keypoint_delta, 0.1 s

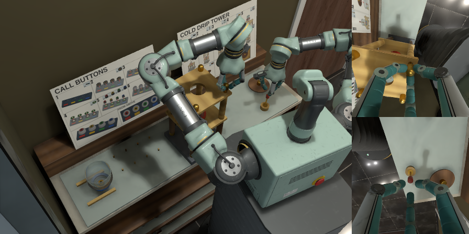R 410 1207 1088, 0 100 0, 15 0 99, 25, tips 0 -21 146, 18 10 147, -18 10 146. L 179 974 899, -4 100 -2, 98 3 -19, 15, tips 0 15 145, 14 -8 145, -13 -8 145. Base. Camera 1345, 0 79 61, 100 0 0

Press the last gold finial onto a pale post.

R500500500499500495501500504t500500500i500500500m500500500 L500513500504500499495499500t500475484i468519474m531519474 B500500500
